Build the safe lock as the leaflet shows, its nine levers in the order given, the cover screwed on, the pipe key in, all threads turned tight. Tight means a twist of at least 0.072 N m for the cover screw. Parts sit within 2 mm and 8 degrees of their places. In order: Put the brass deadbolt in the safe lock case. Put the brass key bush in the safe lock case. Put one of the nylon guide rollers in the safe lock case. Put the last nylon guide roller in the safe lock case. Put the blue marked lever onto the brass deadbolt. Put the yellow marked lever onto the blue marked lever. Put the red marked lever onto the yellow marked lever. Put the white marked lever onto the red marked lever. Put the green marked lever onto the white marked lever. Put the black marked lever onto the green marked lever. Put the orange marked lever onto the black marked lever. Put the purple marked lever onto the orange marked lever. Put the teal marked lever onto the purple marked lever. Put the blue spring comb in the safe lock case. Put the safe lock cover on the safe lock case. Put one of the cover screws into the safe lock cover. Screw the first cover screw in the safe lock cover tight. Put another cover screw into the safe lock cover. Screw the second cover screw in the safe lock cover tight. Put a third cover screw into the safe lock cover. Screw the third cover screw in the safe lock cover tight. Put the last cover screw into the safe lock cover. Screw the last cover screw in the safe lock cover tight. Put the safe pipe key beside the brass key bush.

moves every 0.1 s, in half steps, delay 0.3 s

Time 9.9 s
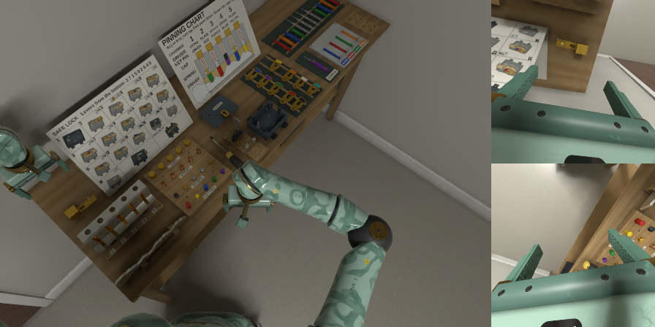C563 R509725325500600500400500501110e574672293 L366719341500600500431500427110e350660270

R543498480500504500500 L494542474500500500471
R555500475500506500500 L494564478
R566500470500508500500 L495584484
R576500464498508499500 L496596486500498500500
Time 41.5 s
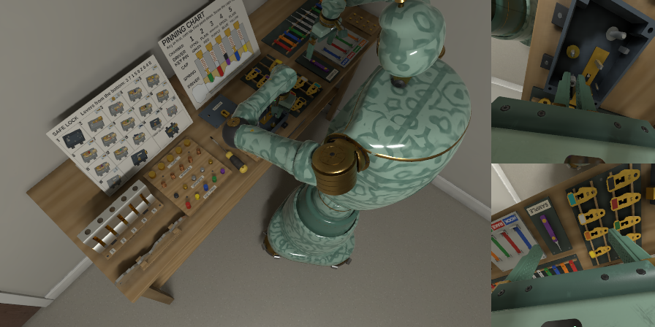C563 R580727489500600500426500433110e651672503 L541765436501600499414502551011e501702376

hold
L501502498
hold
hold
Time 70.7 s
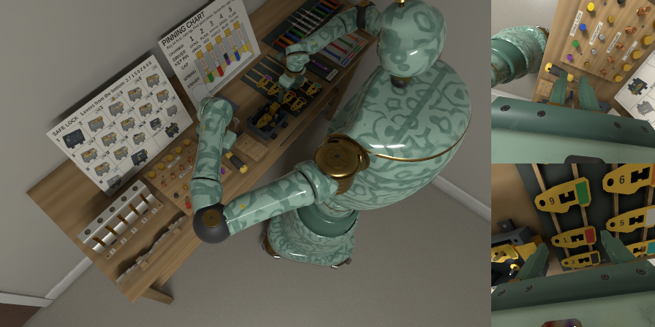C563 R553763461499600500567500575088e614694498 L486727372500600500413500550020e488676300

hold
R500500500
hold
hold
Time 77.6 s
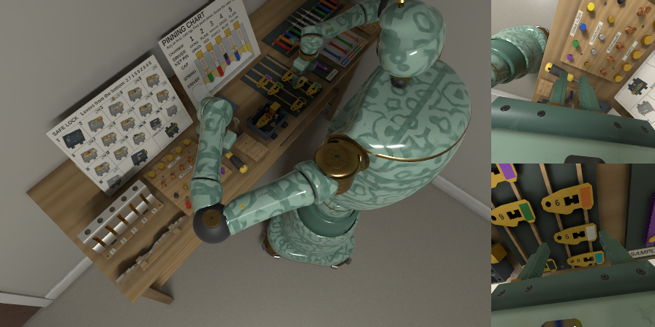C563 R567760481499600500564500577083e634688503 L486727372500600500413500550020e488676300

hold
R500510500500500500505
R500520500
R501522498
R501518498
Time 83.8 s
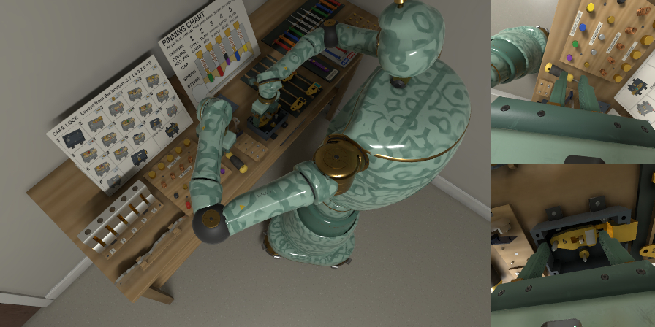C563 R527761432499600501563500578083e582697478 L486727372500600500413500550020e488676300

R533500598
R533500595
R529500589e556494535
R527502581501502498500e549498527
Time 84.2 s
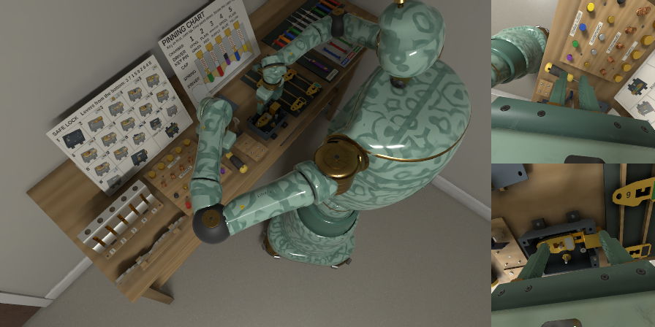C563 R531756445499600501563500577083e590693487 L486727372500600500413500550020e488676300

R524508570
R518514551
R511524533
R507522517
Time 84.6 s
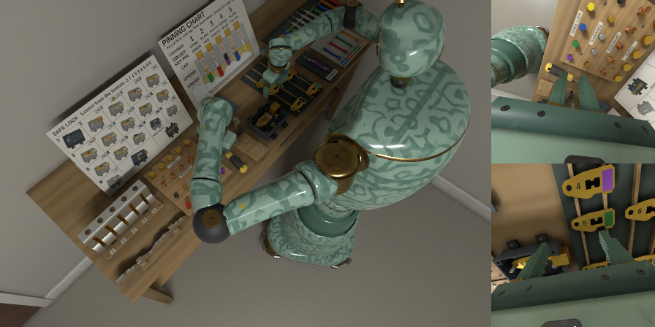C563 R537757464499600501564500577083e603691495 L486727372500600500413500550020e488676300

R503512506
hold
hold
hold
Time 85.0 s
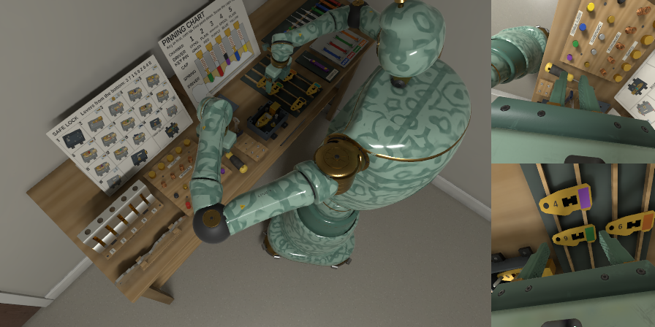C563 R540761472499600501564500577083e607693496 L486727372500600500413500550020e488676300

R500510500500500500505
R500520500
R501522498
R501518498
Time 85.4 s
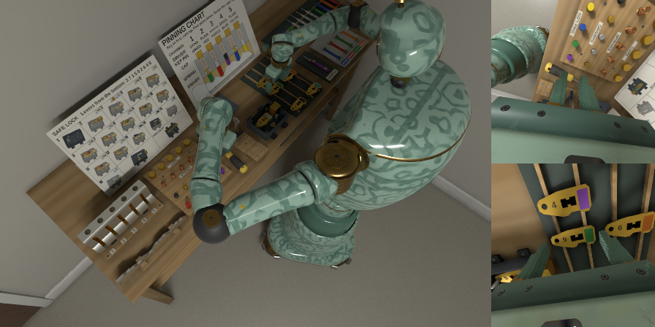C563 R540761472499600501564500577085e607693496 L486727372500600500413500550020e488676300

R501512498
R501508498
hold
R500500500
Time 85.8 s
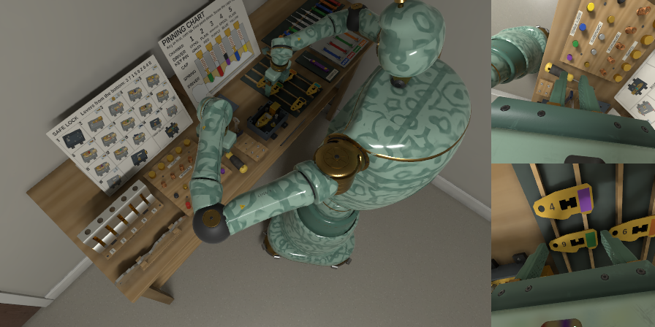C563 R540766472500600501564500577088e607695496 L486727372500600500413500550020e488676300

hold
hold
R500498500500500500482
hold
hold
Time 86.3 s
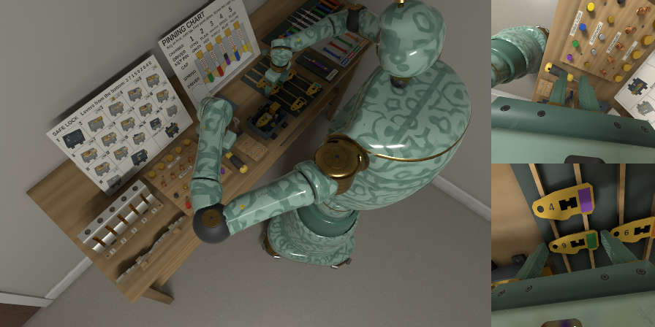C563 R540767472499600501564500577088e607696495 L486727372500600500413500550020e488676300

hold
R501496498
R501484498
R500468496
R495456484
R490452465
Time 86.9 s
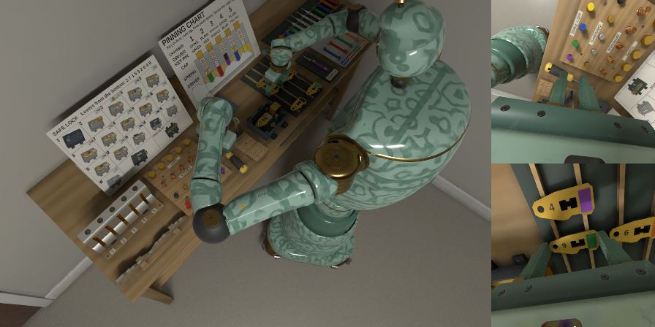C563 R540766472499600501564500577079e607696495 L486727372500600500413500550020e488676300

R481460442
R474474422500498500500
R470486409
R470494404
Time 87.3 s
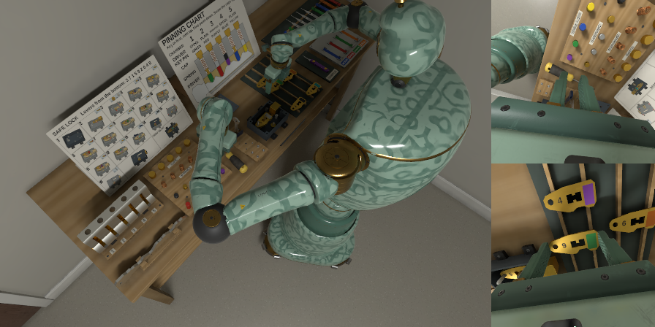C563 R539758468499600501564500576079e605692496 L486727372500600500413500550020e488676300

R472498410
R474500418
R477500429
R481502442
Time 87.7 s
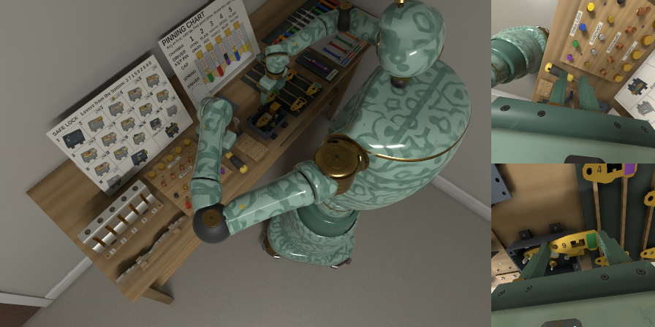C563 R533755450499600501564500577079e593692489 L486727372500600500413500550020e488676300

R488510459
R492514473
R496510486
hold
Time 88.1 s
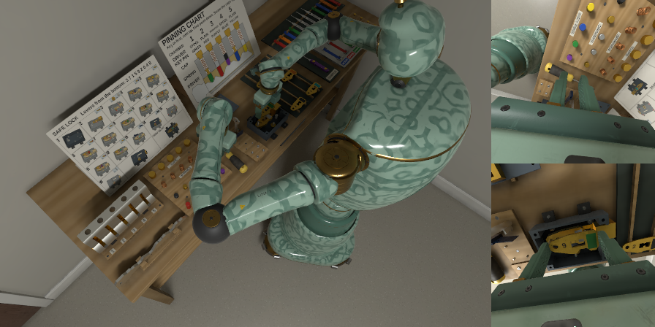C563 R528755435500600501564499577079e583693481 L486727372500600500413500550020e488676300

hold
hold
hold
R503504499
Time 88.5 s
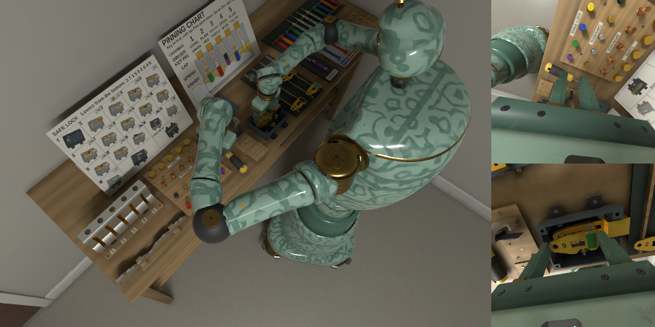C563 R526757431499600501564500577079e581695478 L486727372500600500413500550020e488676300

R503510499
R500512500
R500510500
R500508500
R500510500
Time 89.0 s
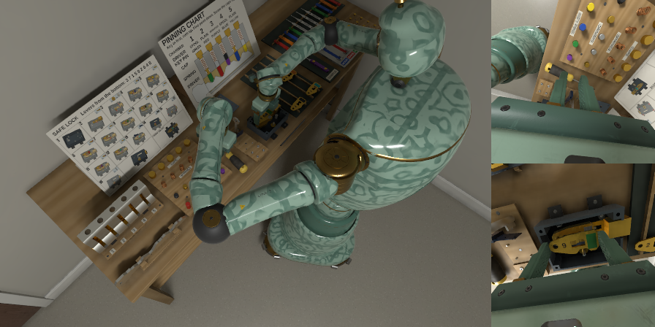C563 R527759431499600501564500577079e582696478 L486727372500600500413500550020e488676300

R500512500
R503516499
R503518499
R500518500502498501500
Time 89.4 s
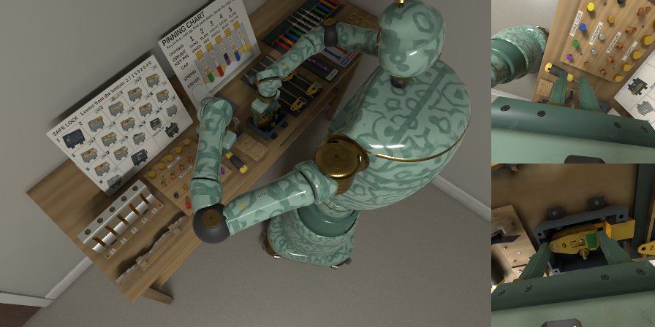C563 R527761431499600501564500577079e582697477 L486727372500600500413500550020e488676300

R500510500
R501502498500500500500
hold
hold
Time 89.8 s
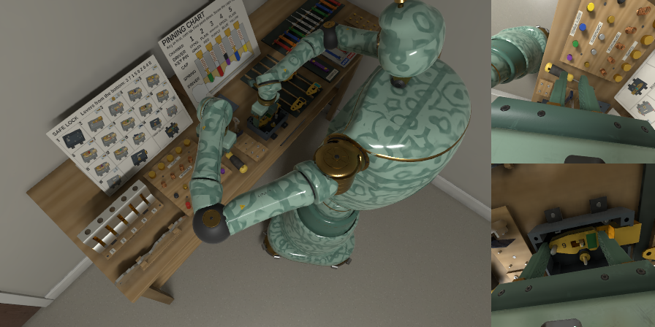C563 R527765431499600501563499578079e582699477 L486727372500600500413500550020e488676300

R502500501500500500510
R502500501500500500504
R500496500
R497484496
R502468501
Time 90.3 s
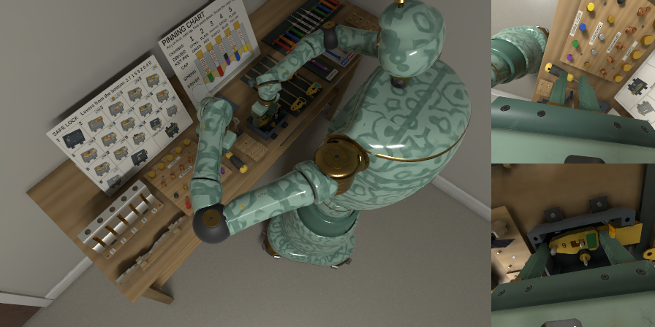C563 R527765432499600501564500577089e582699477 L486727372500600500413500550020e488676300

R514460508
R530460516
R552474530
R570490543
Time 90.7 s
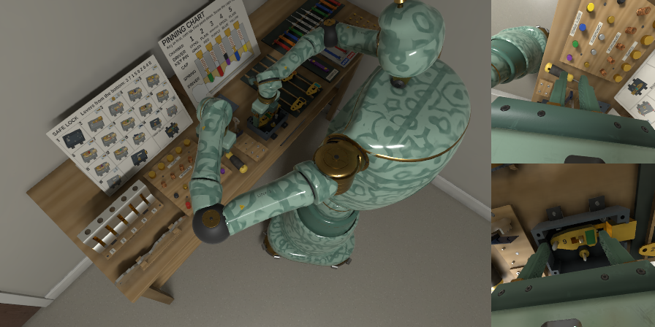C563 R527761431499600501563500577083e582697477 L486727372500600500413500550020e488676300

R582498549
R588500552
R585502548
R578502545499502497500
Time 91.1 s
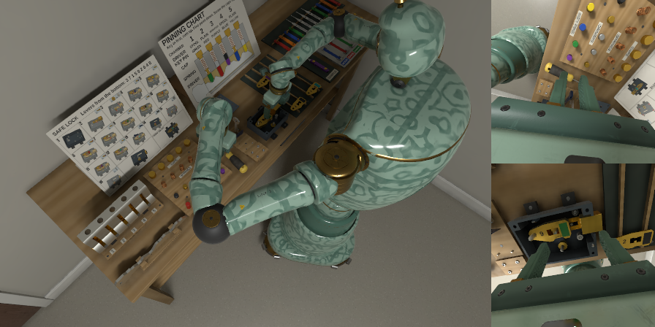C563 R539756438499600501563500577083e590694486 L486727372500600500413500550020e488676300

R566504538
R557510533
R540520522
R523526512
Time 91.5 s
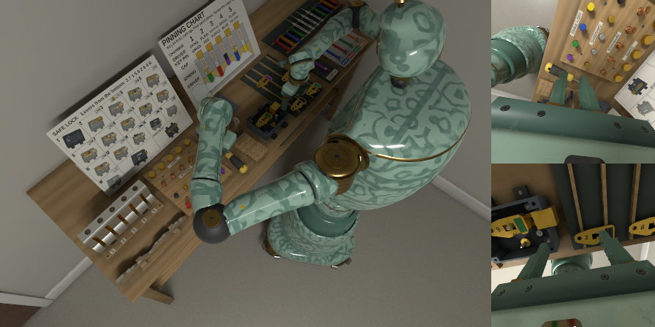C563 R556756449499600501564500577083e607693496 L486727372500600500413500550020e488676300

R511520506
hold
hold
hold
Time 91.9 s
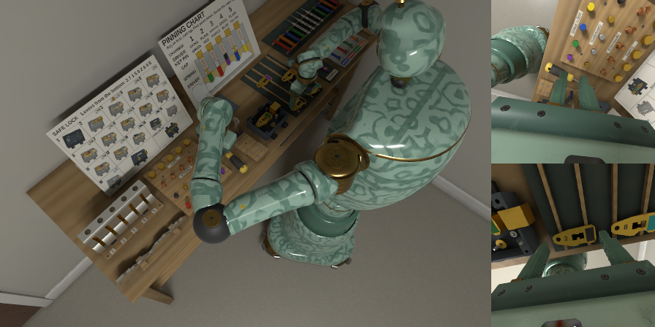C563 R563761453499600501564500577083e617693499 L486727372500600500413500550020e488676300

R500510500500500500505
R500520500
R501522498
R501518498
R501514498
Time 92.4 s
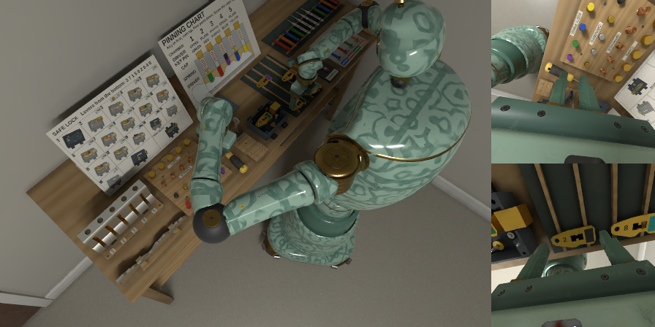C563 R563762453500600501564500577088e617694499 L486727372500600500413500550020e488676300

R500508500
hold
hold
hold
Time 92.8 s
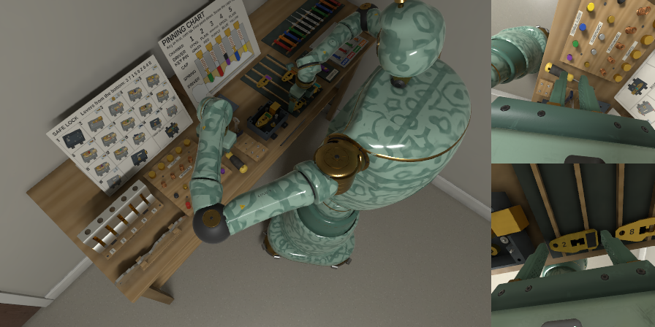C563 R563766453500600501564500577088e617697498 L486727372500600500413500550020e488676300

R503500499500500500482
hold
R500498500
R500498500
R500490500
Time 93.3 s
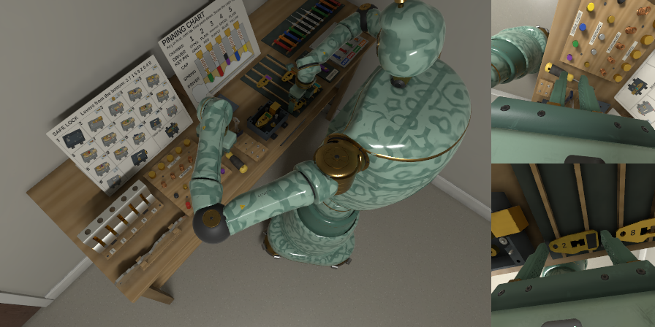C563 R563767453500600501564500577086e617697498 L486727372500600500413500550020e488676300

R501476498
R491462495
R478452486
R459456475
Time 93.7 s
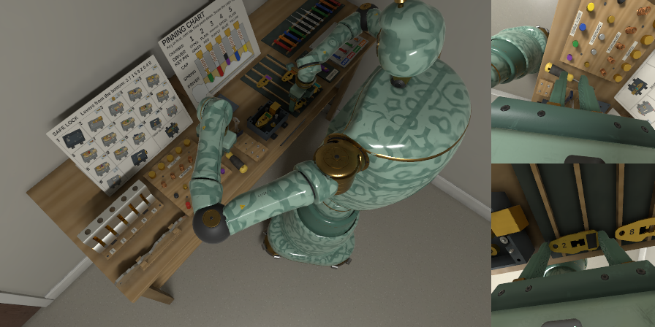C563 R563765453500600501564500577079e617697498 L486727372500600500413500550020e488676300

R438466464
R422480455
R416490450
R418496449499498502500
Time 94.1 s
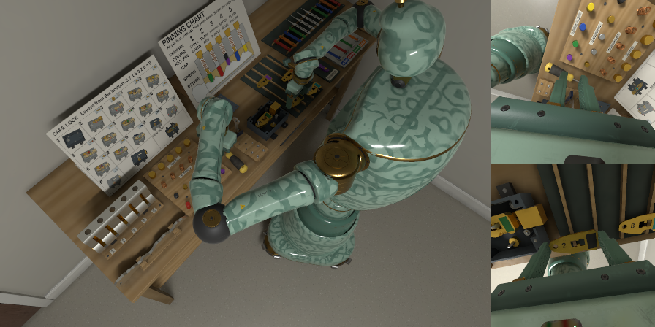C563 R557756449500600501564500577079e612693498 L486727372500600500413500550020e488676300

R424498452
R432500458
R441500466
R457506474
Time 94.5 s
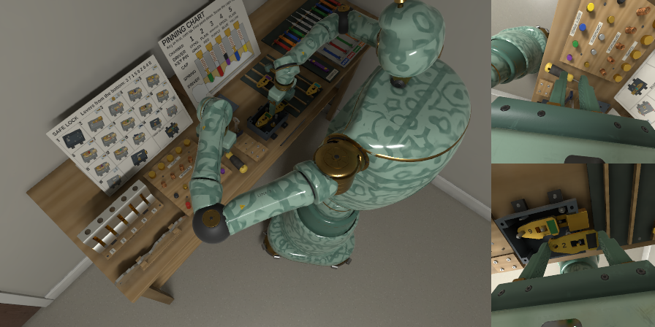C563 R539755439500600500563500577079e594693489 L486727372500600500413500550020e488676300

R470514484
R484514491
R493506496
hold
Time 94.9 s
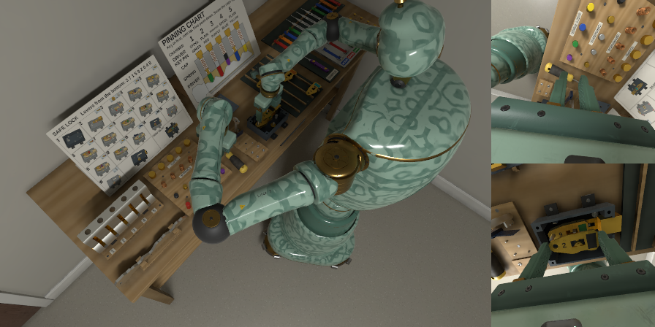C563 R528756432500600500563500577079e583693480 L486727372500600500413500550020e488676300

hold
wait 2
R503506499
R503510499502500501500
R501510498
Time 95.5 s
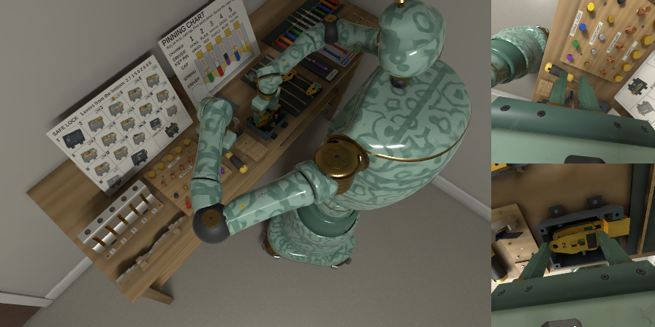C563 R526757431500600500563500577079e581694478 L486727372500600500413500550020e488676300

R501510498
R502510501
R502512501
R500518500e505518496
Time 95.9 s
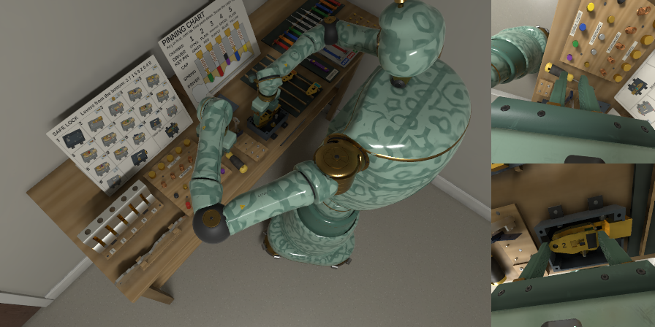C563 R527759431499600501563500577079e581695478 L486727372500600500413500550020e488676300

R501524498
R501516498
hold
R502500501
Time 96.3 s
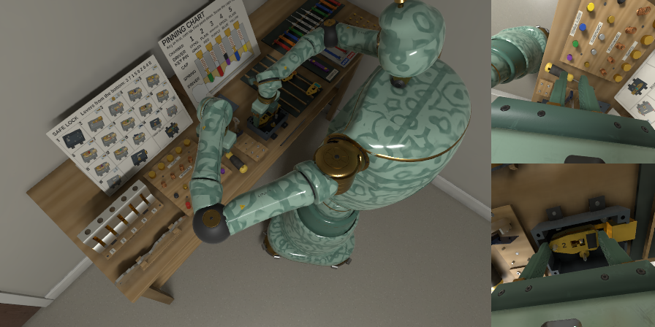C563 R527763431499600501563500577079e582698477 L486727372500600500413500550020e488676300

hold
hold
hold
R500500500500500500510
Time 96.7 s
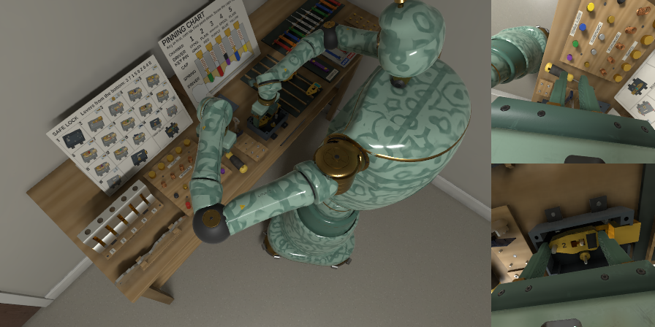C563 R527764431499600501563500577079e582699477 L486727372500600500413500550020e488676300

R500500500500500500504
R499492497
R497476496
R504464509
R513460526
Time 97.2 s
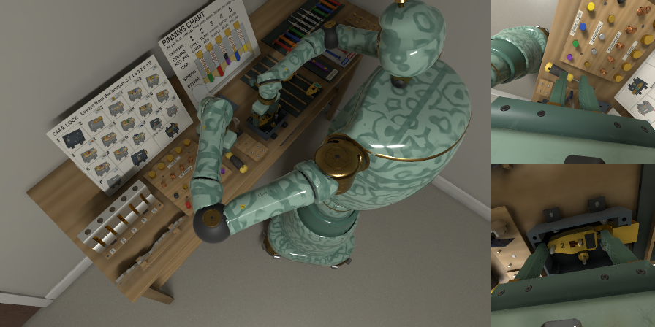C563 R527764432499600500563500577087e583699477 L486727372500600500413500550020e488676300

R524470547
R534486568
R541498584
R546500591
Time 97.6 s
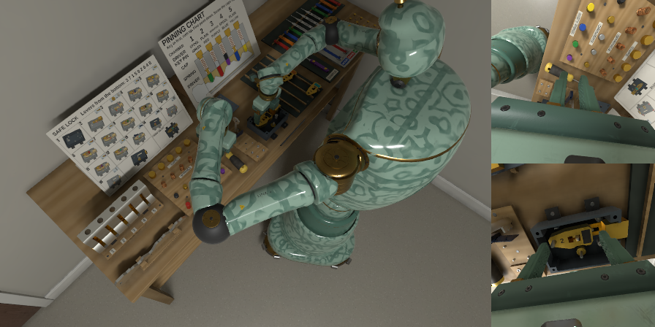C563 R528758433499600501563500577083e583695480 L486727372500600500413500550020e488676300

R548498592
R547498594
R545500593
R545500593
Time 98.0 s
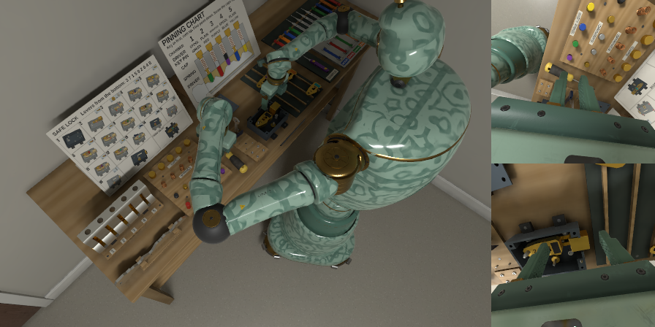C563 R536756450499600501563500577083e596693491 L486727372500600500413500550020e488676300

R546500591498502499500
R543500585
R537502575
R532506563
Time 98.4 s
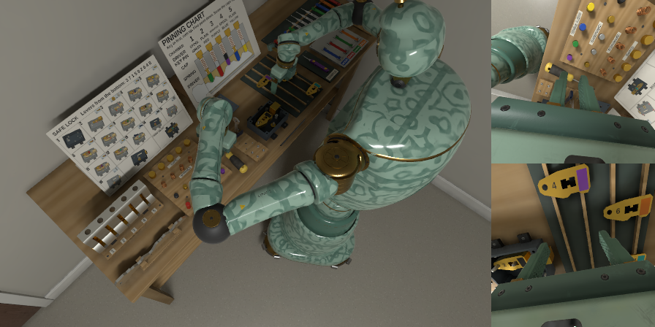C563 R546756470499600500563500577083e612690499 L486727372500600500413500550020e488676300

R524514547
R517524532
R509524516
hold
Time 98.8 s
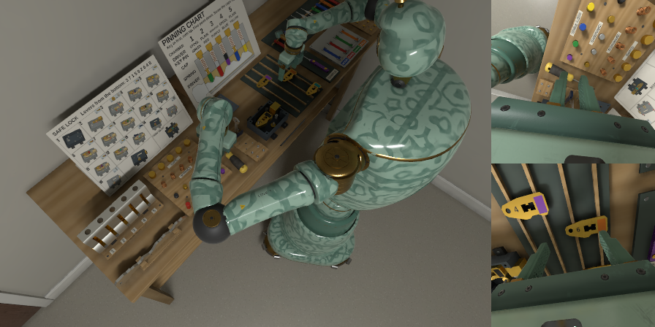C563 R553757486499600500564501577083e624688502 L486727372500600500413500550020e488676300

hold
hold
hold
R500510500501500498505
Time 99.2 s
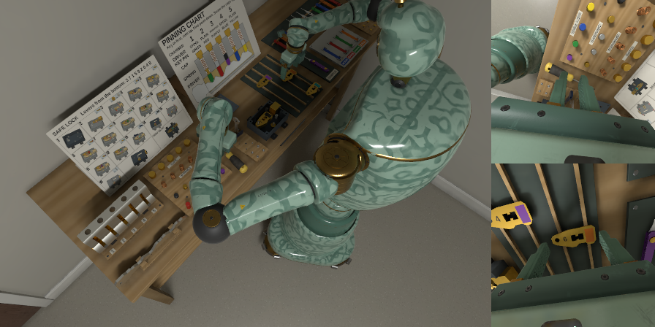C563 R556761491499600500564501577083e626689502 L486727372500600500413500550020e488676300

R500522500
R501524498
R501518498
R500512500
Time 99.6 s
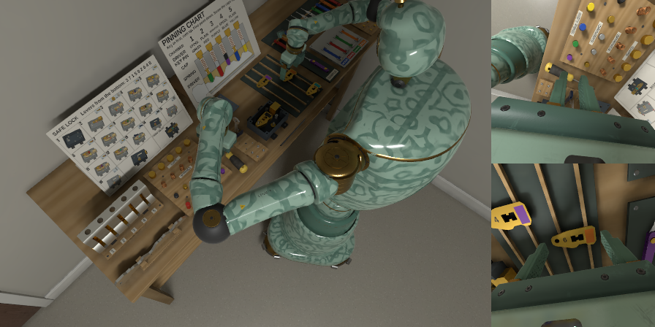C563 R556763491500600500564500577088e626689502 L486727372500600500413500550020e488676300

R500506500
R500502500
hold
hold
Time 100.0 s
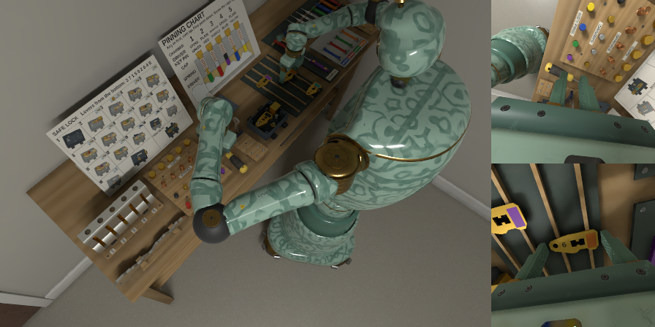C563 R556766491500600500564500577088e625691501 L486727372500600500413500550020e488676300

R501500498500500500482
hold
hold
hold
R500496500
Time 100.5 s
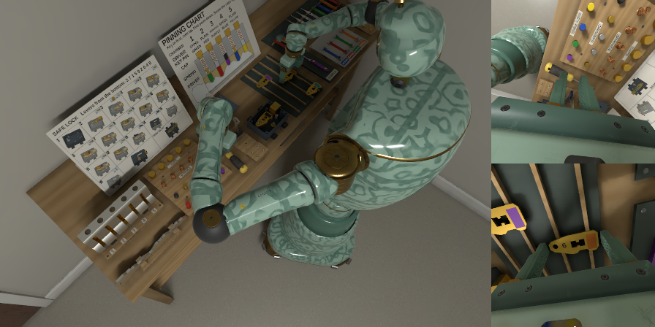C563 R556767491500600500564500577080e625692501 L486727372500600500413500550020e488676300

R500484500
R499468497
R493454483
R484450466
R472460442500500500500
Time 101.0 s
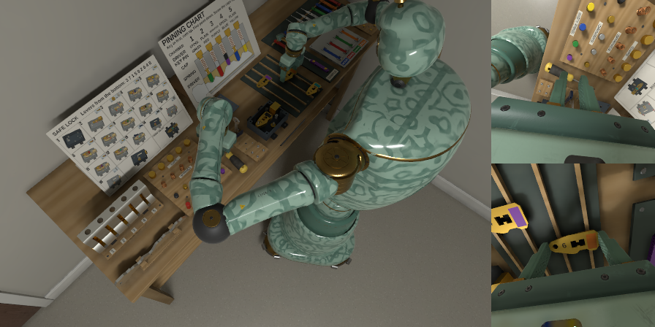C563 R556764491500600500564500577079e625691502 L486727372500600500413500550020e488676300

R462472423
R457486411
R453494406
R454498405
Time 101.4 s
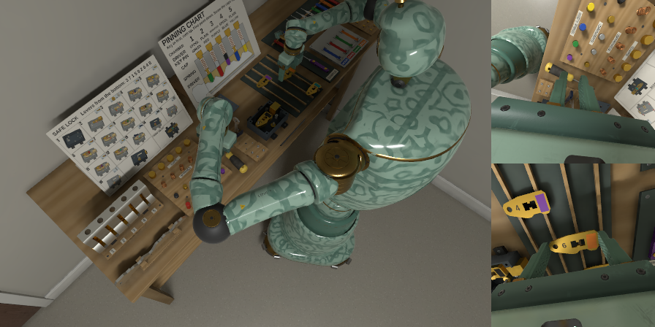C563 R551756482500600500564500577079e621688502 L486727372500600500413500550020e488676300

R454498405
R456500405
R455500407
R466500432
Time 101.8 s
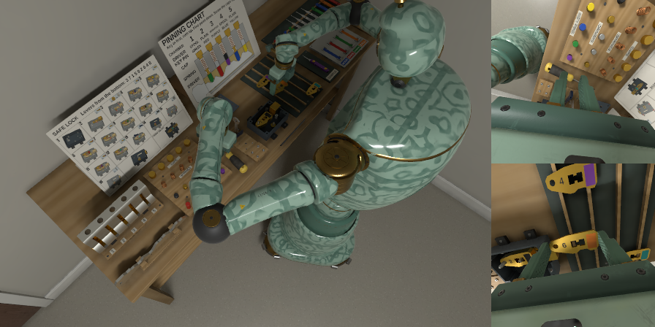C563 R542754462500600500564500577079e607689497 L486727372500600500413500550020e488676300

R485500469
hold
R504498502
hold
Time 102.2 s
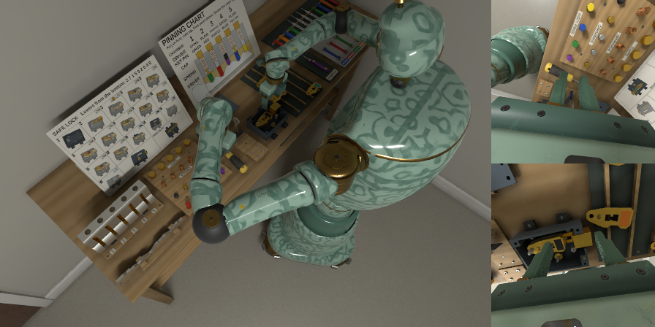C563 R533755445500600500564500577070e592692488 L486727372500600500413500550020e488676300

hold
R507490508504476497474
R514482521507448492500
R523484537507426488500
